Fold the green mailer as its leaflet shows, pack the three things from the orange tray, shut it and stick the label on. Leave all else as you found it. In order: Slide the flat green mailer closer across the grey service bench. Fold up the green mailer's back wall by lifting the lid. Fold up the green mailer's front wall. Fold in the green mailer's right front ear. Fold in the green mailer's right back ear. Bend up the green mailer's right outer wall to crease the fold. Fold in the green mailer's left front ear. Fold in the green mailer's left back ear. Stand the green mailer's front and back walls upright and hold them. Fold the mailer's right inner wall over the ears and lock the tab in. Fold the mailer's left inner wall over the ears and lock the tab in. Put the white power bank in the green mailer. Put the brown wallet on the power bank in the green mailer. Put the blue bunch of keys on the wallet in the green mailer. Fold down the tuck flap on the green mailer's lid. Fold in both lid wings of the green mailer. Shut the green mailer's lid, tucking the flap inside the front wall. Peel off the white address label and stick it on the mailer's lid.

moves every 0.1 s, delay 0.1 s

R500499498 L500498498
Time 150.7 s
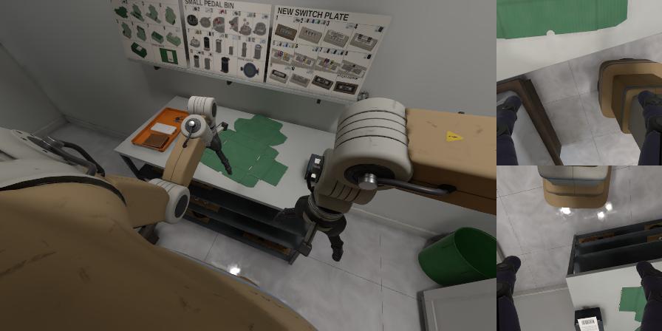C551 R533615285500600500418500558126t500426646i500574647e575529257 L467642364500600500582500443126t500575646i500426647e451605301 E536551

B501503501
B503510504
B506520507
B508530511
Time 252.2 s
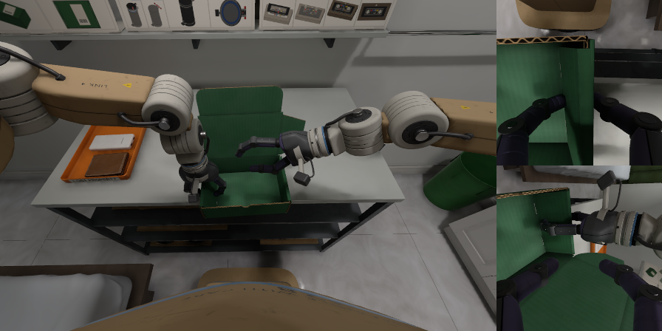C555 R500593314414550509451413505045t500469646i500530647e612548288 L472628311505600500400505492021t500518645i500480645e420538299 E500554

L495500498500500496500t500471484
R499499499 L496499498500500496500t500472485i500539476
L496498498500500497500t500476487i500532481
L497498499501500497500i500532480
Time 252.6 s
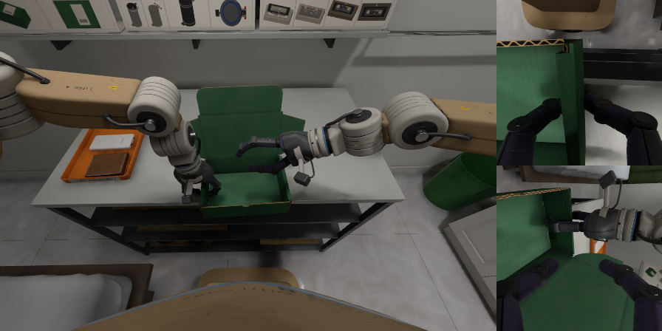C555 R500594314414549509451413505045t500469646i500530647e612548288 L470629310509600500401509492002t500510642i500491641e415539298 E500554

L498498499i500533479
L498498499500500498500t500477487i500534477
hold
hold
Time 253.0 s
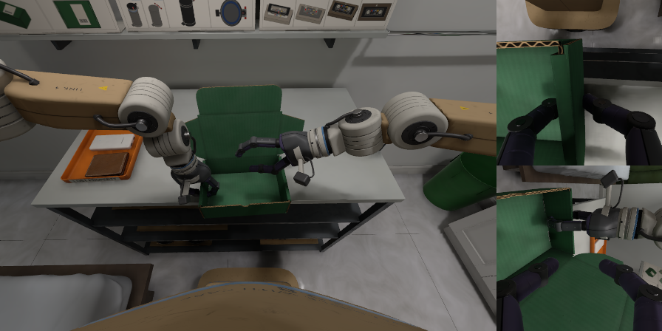C555 R500594314414549509451413505045t500469646i500530647e612548288 L469628310513599501401513492002t500509642i500490643e412540298 E500554

L500499499500500499500
hold
hold
hold
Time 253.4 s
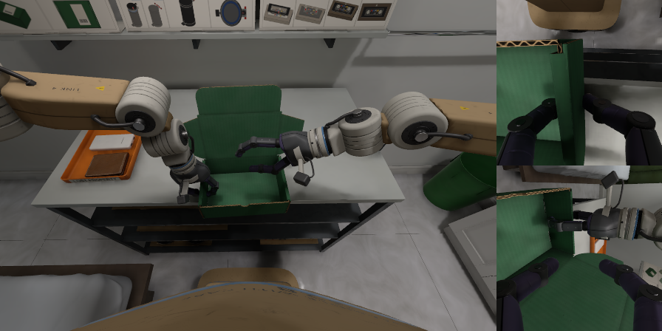C555 R500594314414549509451413505045t500469646i500530647e612548288 L469628310514599501401514492002t500509642i500490643e411540297 E500554

hold
R499499499 L499499498
hold
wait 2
R480504505 L499500498509500499500t500482490i500529483
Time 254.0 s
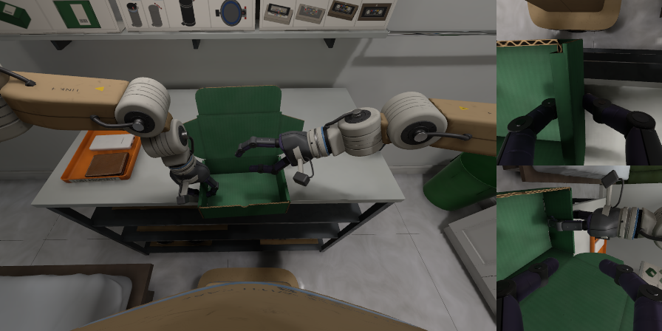C555 R500594314414549509451413505045t500469646i500530647e612548288 L469628310514599501401514492002t500509642i500490643e411540297 E500554

R459509512 L498500497517500499500t500488494i500521489
R449512514 L497500497520501498500t500491497i500517493
R450512514 L498500497520501498500t500493498i500513495
R452511513e451507515 L499500496520501498500t500495498i500511495
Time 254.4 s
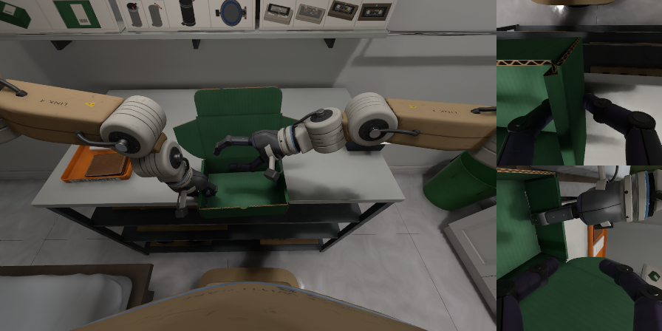C555 R484598319414550508451413505045t500469646i500530647e599552295 L469629310516596523401517497004t500510643i500490644e409541297 E500554

R454510512 L500501496519501498500t500496499i500510496
R459508509 L500500497512501499500t500497499i500509496
R463508506 Lt500495499i500510497
R470507504
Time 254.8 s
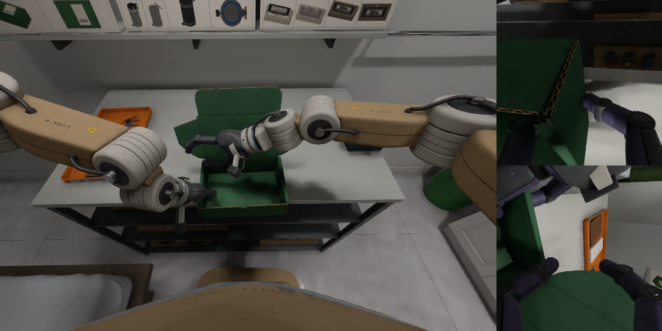C555 R466603324414550508451413505045t500469646i500530647e580555299 L469629310518589543402519501005t500511644i500489644e411544297 E500554

R478507502 Li500509497
R488509500 Li500510496
R496511499 L501500499
R501510499
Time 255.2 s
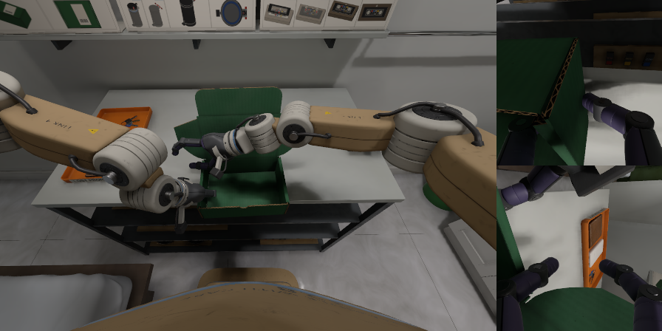C555 R458606325414550508451413505045t500469646i500530647e570558299 L469629310518589543402519501005t500510644i500489645e411544297 E500554

R502508499t500499501
R501510499t500496501
R501511500t500493502
R501510500t500490502
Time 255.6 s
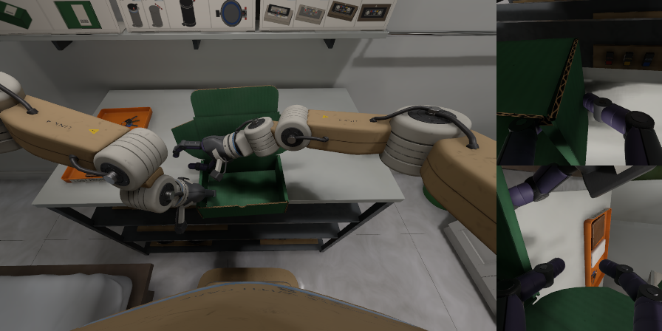C555 R457608325414550509450413505038t500476645i500530647e569559299 L468629310517589543402519501005t500511644i500489645e411545297 E500554

R501510500t500487502
Rt500485503
Rt500483503
Rt500481503
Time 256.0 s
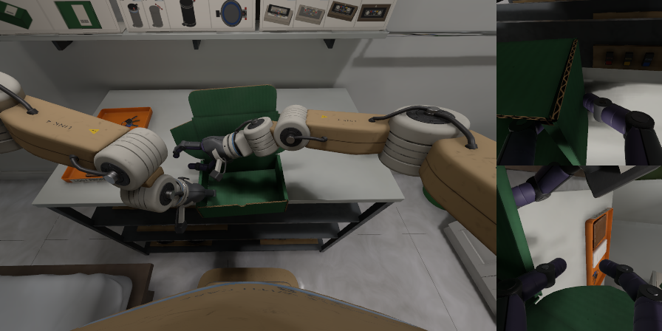C555 R457609326414551509450414505036t500478645i500530647e568559299 L468629311517589543402519501005t500511644i500489645e411545298 E500554

Rt500481502
Rt500480502
Rt500479501
Rt500478501
Rt500477501
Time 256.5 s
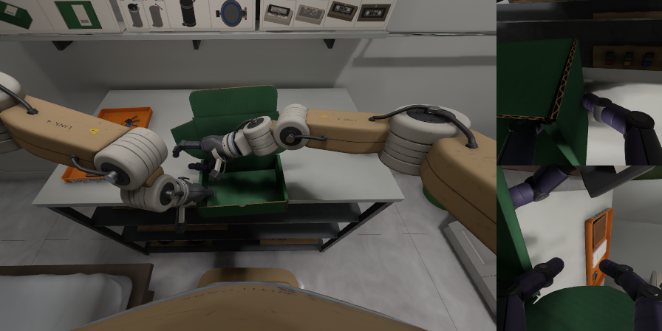C555 R457609326414551509450414505039t500475646i500530647e568559300 L468629311517589543402519501005t500511644i500489645e411545298 E500554

R502509499t500477501 Lt500492497i500514493
R502501499t500477501 L501499499500499502500t500482492i500527484e510493504
R505492499i500499500 L502498499500498504500t500473484i500540471e520488507
R517487497e520493502 L502498499500498505500i500540470e523487506
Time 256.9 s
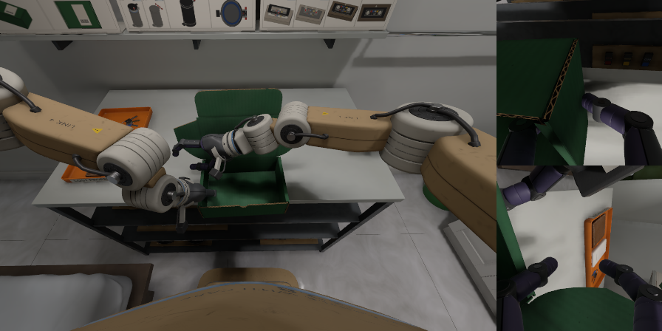C555 R458607326415551509449414505049t500464647i500530647e568558299 L469629310516589543401517501003t500509644i500489645e412544298 E500554

R533484495t500495500i500498500 L502497498500497505500t500474484i500541469e523487505
R545484492t500508499 L501497498500497505500e521489503
R551486490i500498499 L501497500500498504500e516490501
R553487487500499502500t500511500i500499500 L497499506500499503500
